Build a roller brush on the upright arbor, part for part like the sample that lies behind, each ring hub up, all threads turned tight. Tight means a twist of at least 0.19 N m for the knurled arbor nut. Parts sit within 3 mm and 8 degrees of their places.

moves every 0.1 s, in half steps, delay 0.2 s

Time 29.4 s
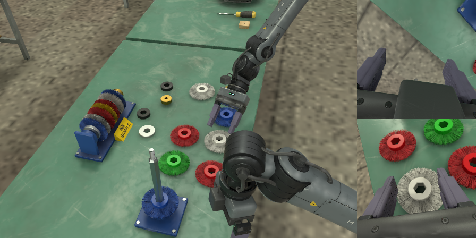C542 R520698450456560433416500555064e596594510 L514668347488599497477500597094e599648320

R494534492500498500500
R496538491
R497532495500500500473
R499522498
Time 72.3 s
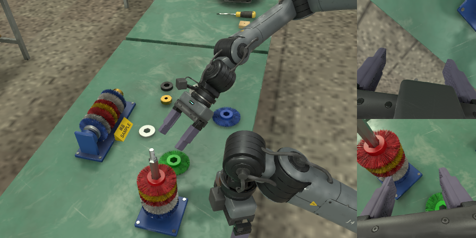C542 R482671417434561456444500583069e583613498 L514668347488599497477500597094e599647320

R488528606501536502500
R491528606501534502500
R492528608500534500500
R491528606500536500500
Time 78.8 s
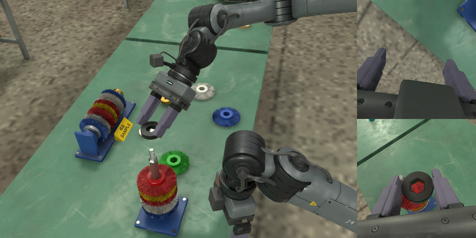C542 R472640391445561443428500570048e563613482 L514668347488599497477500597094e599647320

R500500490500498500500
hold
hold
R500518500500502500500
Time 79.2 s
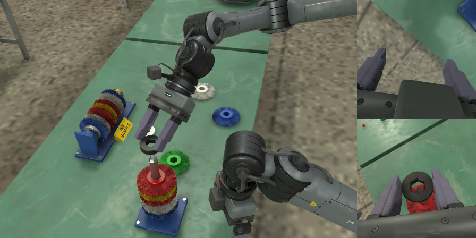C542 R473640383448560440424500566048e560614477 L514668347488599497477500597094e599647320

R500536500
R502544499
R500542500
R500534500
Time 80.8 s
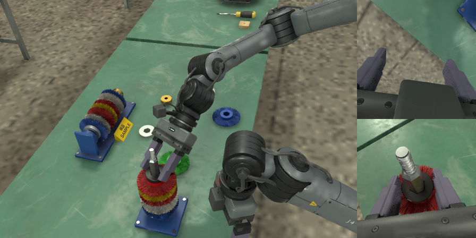C542 R473667383447560440425500567058e565624476 L514668347488599497477500597094e599647320

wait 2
R514494517
R533488538
R548486562500502500500
R552488578500504500500
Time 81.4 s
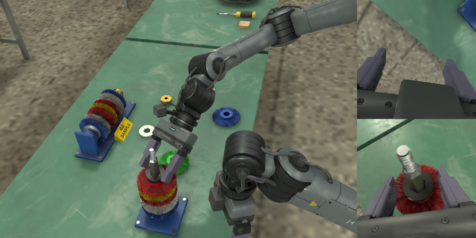C542 R474666384447560440425500567065e566623477 L514668346488599497477500597094e599647320

R545500593500512500500
R535514600500518500500
R527524603500522500500
R520528603500524500500
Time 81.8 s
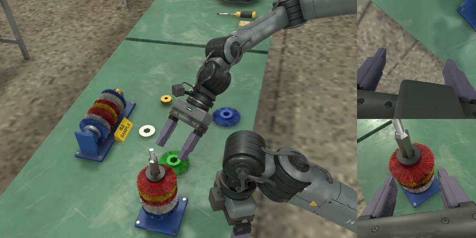C542 R484665400444560443429500570065e577616492 L514668347488599497477500597094e599647320

R518530604500524500500
R519532606500524500500
R519532606500526500500
R519530606500526500500
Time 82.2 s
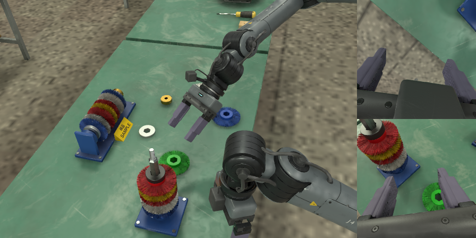C542 R489670423435561454442500581065e589606504 L514668347488599497477500597094e599647320

R519530606501524502500
R519530606501524502500
R519532606500526500500
R521530605500526500500
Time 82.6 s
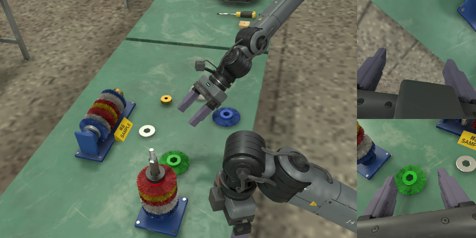C542 R494677446428560467458500591065e595595509 L514668347488599497477500597094e599647320

R521530605500526500500
R521530607500526500500
R522532606500524500500
R522532606500524500500
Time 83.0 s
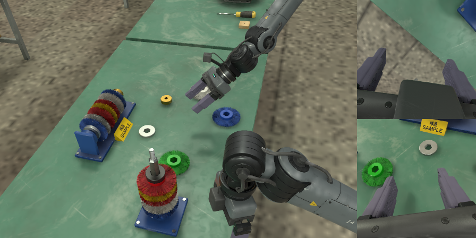C542 R498684470422560481477500597065e597587511 L514668347488599497477500597094e599647320

R521530605500526500500
R522530606501526502500
R521530605501524502500
R522530599500524500500
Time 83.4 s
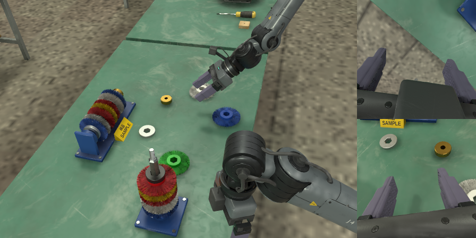C542 R503690493420560496495501600065e598585512 L514668347488599497477500597094e599647320

R519524584500522500500
R514518563502516499500
R507510534502508499500
hold
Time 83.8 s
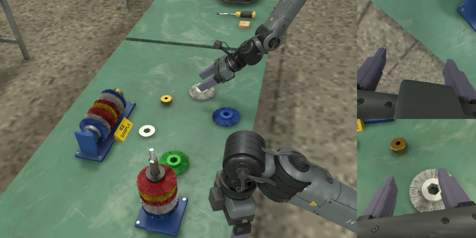C542 R508697514421560510513501599065e599588512 L514668347488599497477500597094e599647320

R501500502
hold
R500502500
R494518499
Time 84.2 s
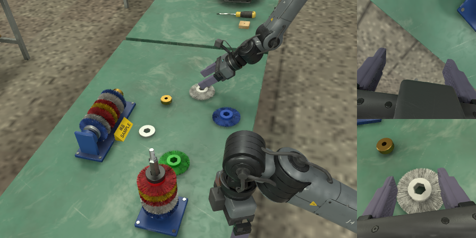C542 R509698519421560513516500599065e599589512 L514668347488599497477500597094e599647320

R490532500500498500500
R490538500
R493534500500498500472
R498522501
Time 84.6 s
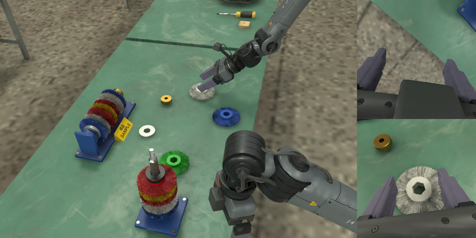C542 R507703519421560512515500599065e600593511 L514668347488599497477500597094e599647320

R500510500
R498504501
hold
hold
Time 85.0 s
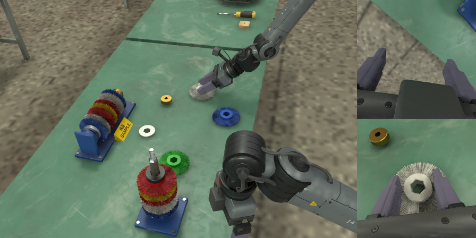C542 R507707519421560512515500599045e600599510 L514668347488599497477500597094e599647320

R502502499500500500490
R502502499500500500490
R502498499
R501476497
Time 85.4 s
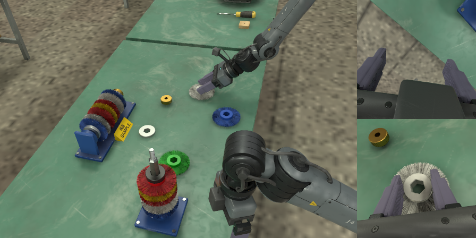C542 R506707519421560512515500599044e600600510 L514668347488599497477500597094e599647320

R496450491500498500500
R488436465500492500500
R482434435500488500500
R477440414500486500500
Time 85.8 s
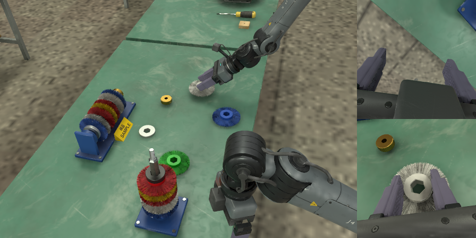C542 R506700517421560511514500599044e600594511 L514668347488599497477500597094e599647320

R475444403498482501500
R473446402498482501500
R475446403500482500500
R473446402500482500500
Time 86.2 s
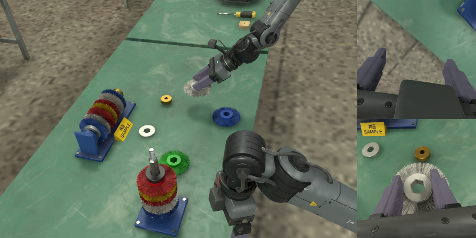C542 R501687498420560501502500600044e598583512 L514668347488599497477500597094e599647320

R473448402500482500500
R475448403500482500500
R475448403500482500500
R475446403500482500500
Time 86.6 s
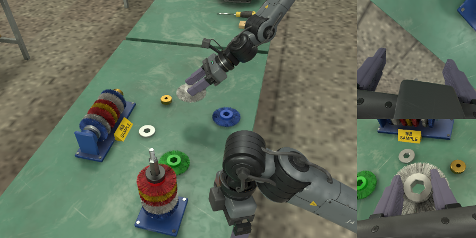C542 R496675477421560491489500599044e597579511 L514668347488599497477500597094e599647320

R475446401497482499500
R475448401497482499500
R475448403500484500500
R475446403500484500500
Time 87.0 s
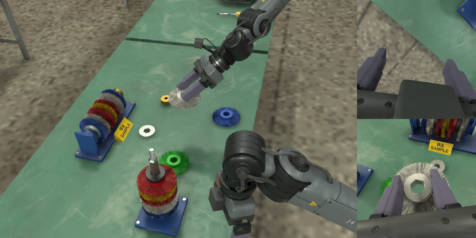C542 R490663455423560480475500597044e596582511 L514668347488599497477500597094e599647320

R476446402500482500500
R476448402500482500500
R476448402500482500500
R475446403500482500500
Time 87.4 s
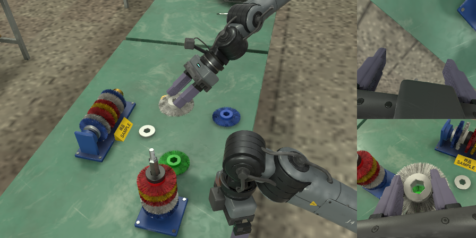C542 R485652434426560471463500593044e592596508 L514668347488599497477500597094e599647320

R476448402500482500500
R475458401500484500500
R474468396500486500500
R475484393500488500500
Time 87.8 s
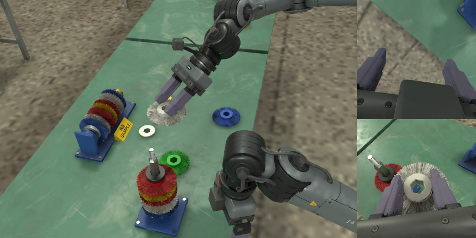C542 R479640412430560461451500587044e579610497 L514668347488599497477500597094e599647320

R474496396500488500500
R479502413500490500500
R485504435500494500500
R492504467
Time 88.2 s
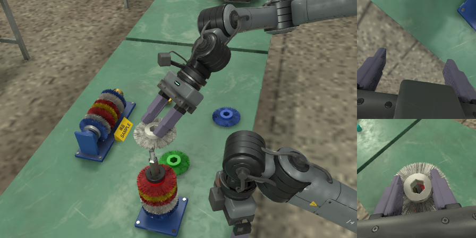C542 R474637389434560454443500582044e564617481 L514668347488599497477500597094e599647320

R498500489
hold
hold
R500522500
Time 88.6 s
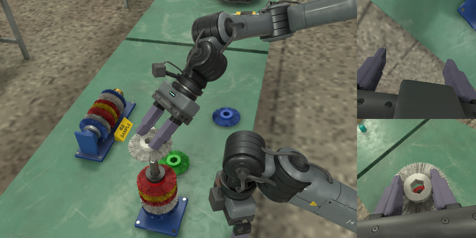C542 R472638383435560454441500581044e560619474 L514668347488599497477500597094e599647320

R500542500500498500500
R501546502
R501540502
R500536500
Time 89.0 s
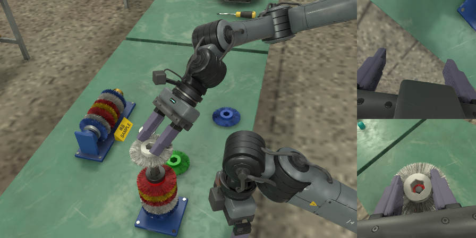C542 R472644383436560453441500581044e561620474 L514668347488599497477500597094e599647320

R500536500
R498544501
R500552500
R500546500
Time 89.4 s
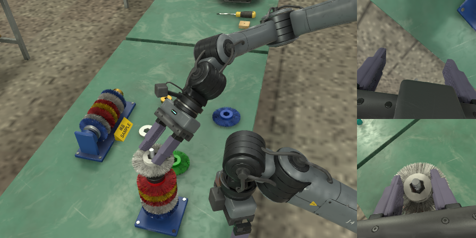C542 R472652383436560453441500581044e564623475 L514668347488599497477500597094e599647320

R500532500498500501517
R500516500
hold
hold
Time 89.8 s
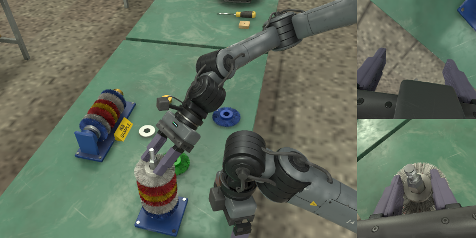C542 R472661383435560453441500581044e566626475 L514668347488599497477500597094e599647320

hold
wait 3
R519494514
R540488530500500500503
R561488553502502499500
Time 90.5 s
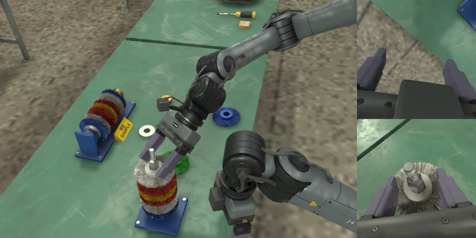C542 R472661383435560453441500581061e566626475 L514668347488599497477500597094e599647320

R570492566
R566508578500504500500
R557524587499506498500
R550536590499506498500
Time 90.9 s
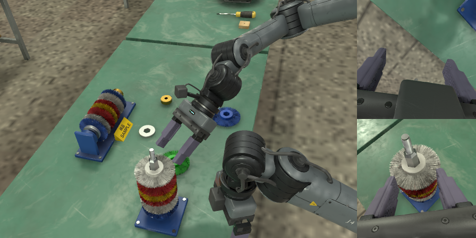C542 R484659393435560454442499581062e575622487 L514668347488599497477500597094e599647320

R544540589500508500500
R543544590500508500500
R544544591498508501500
R545544593500508500500
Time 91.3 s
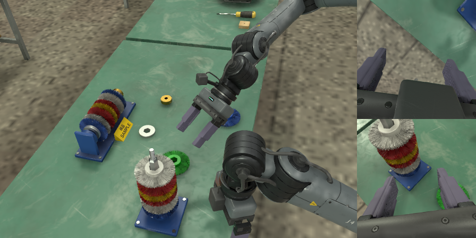C542 R496666413433561457446500584064e589610502 L514668347488599497477500597094e599647320

R544544591500508500500
R543544590500508500500
R544544591501508502500
R544542591501508502500
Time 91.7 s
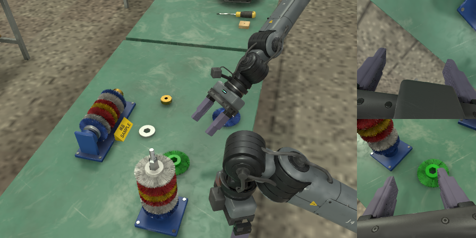C542 R505675433431560461451500587064e596594510 L514668347488599497477500597094e599647320

R545542590500510500500
R543544590500510500500
R543544590500508500500
R544544591500508500500
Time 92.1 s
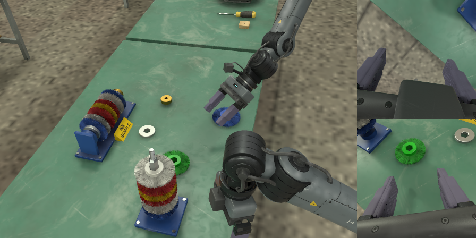C542 R515685453428560466457500590064e598583512 L514668347488599497477500597094e599647320

R543542587500508500500
R537536572500508500500
R528528554
R513516530
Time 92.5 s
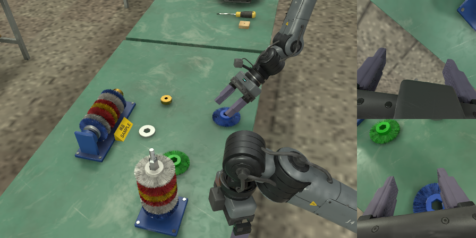C542 R525694473426560470462500593064e599583512 L514668347488599497477500597094e599647320

R502504511500502500500
hold
hold
hold
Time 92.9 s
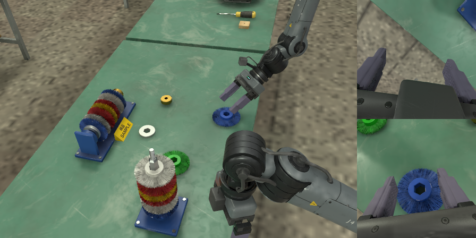C542 R528698480425560472465500594064e599584512 L514668347488599497477500597094e599647320

hold
R495516496500498500500
R489534495500496500500
R492540496
R495534496500498500473
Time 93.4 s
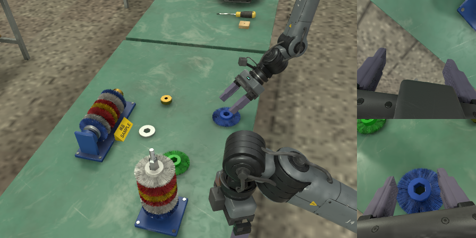C542 R528699480426560471464500593064e600586512 L514668347488599497477500597094e599647320

R497522499
R498510501
hold
hold
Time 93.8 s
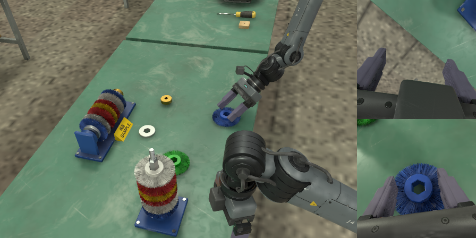C542 R527706479426560470463500593064e602594512 L514668347488599497477500597094e599647320

R500500500500500500487
hold
R500496500
R499478498
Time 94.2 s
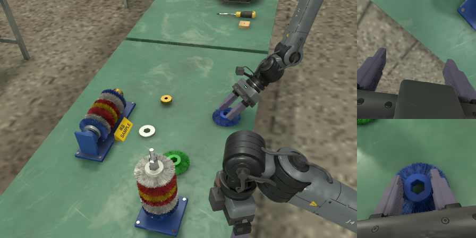C542 R527707479426560470463500593044e602594512 L514668347488599497477500597094e599647320

R497456495
R486438476500496500500
R474430452500492500500
R463432436500490500500
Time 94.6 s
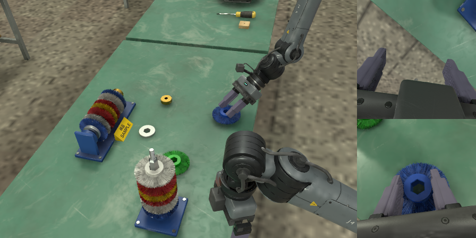C542 R526702479426560470463500593044e601589512 L514668347488599497477500597094e599647320

R460438428500488500500
R459440426500488500500
R458440425498488501500
R458440425498488501500
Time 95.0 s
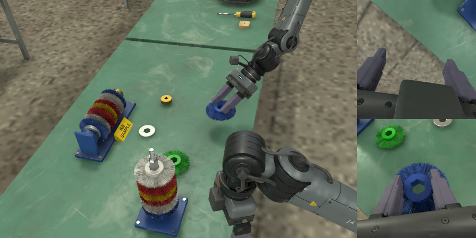C542 R519687466428561465456500590044e597578511 L514668347488599497477500597094e599647320

R458440425500488500500
R459440426500488500500
R459440426500488500500
R458440425500488500500
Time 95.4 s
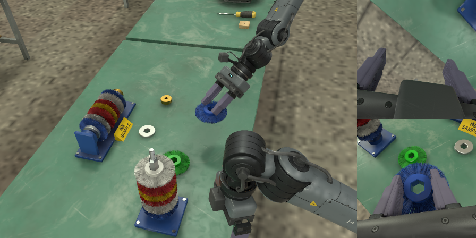C542 R510674450431560459448500586044e597576511 L514668347488599497477500597094e599647320

R458440425500488500500
R459440426500488500500
R459440426500488500500
R461440425499488498500
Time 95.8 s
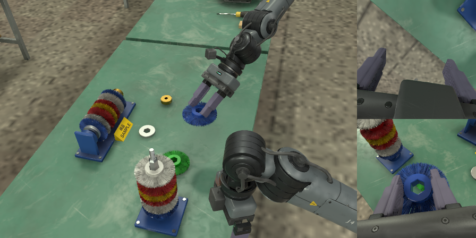C542 R501661433435560453441500581044e596584511 L514668347488599497477500597094e599647320

R459440426500488500500
R459440426500488500500
R458444425500490500500
R454456420502490499500
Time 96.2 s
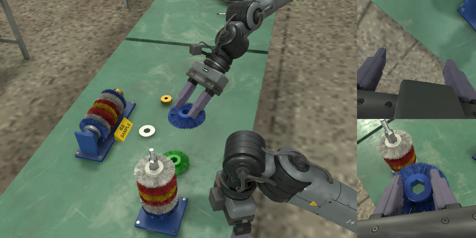C542 R492648417440560447434500575044e589603505 L514668347488599497477500597094e599647320

R454470415502490499500
R451484412500490500500
R454496415500492500500
R461502430500494500500
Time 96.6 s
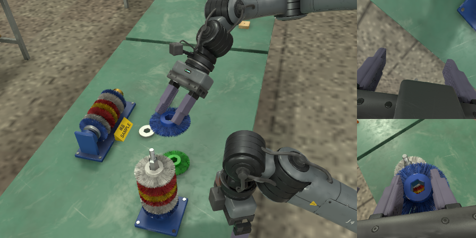C542 R482638399445560443428500569044e572614490 L514668347488599497477500597094e599647320

R471504447
R483504473
hold
hold
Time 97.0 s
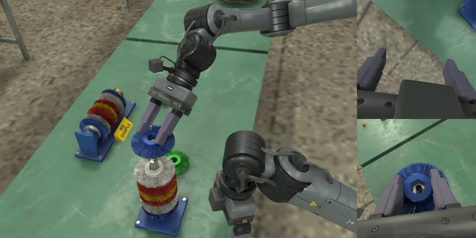C542 R473638384448561440425500566044e560617476 L514668347488599497477500597094e599647320

hold
R498516501500498500500
R500532500
R502542499498498501500
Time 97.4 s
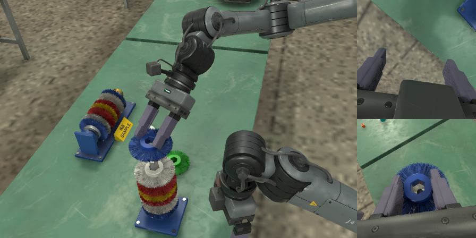C542 R473638383447560440425500566044e560617475 L514668347488599497477500597094e599647320

R501542502
R499534503500500500500
R498528501
R499528498
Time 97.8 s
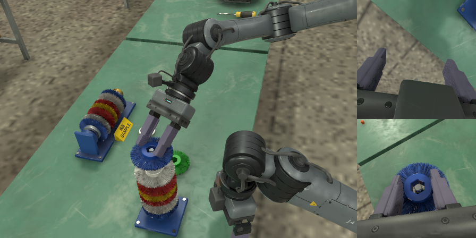C542 R473646383448560439424500565044e562620475 L514668347488599497477500597094e599647320

R502530499
R500530500
R500524500500500500517
hold
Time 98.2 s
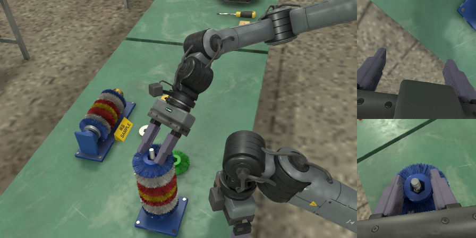C542 R472653383448560439424500565044e563622475 L514668347488599497477500597094e599647320

R500504500
hold
hold
R500500500
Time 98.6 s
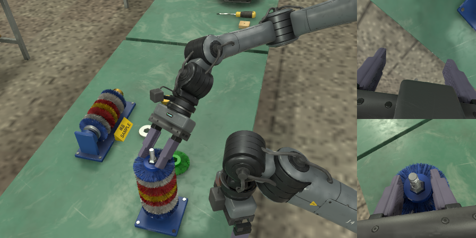C542 R472656383448560439424500565045e564623475 L514668347488599497477500597094e599647320

hold
hold
R514494517500500500505
R529488536500500500513
R542488561500502500500
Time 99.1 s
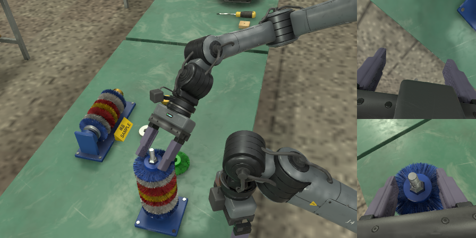C542 R472656383448560439424500565061e564623475 L514668347488599497477500597094e599647320

R543494577500504500516
R520516586500510500500
R495538588500516500500
R479550585500520500500
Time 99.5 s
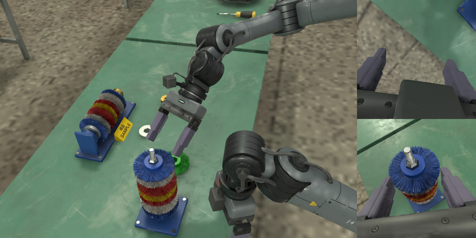C542 R480654395447560440425500566077e572620487 L514668347488599497477500597094e599647320

R471556585500522500500e531508517
R469558585500522500500
R467560583500522500500
R468558583500522500500
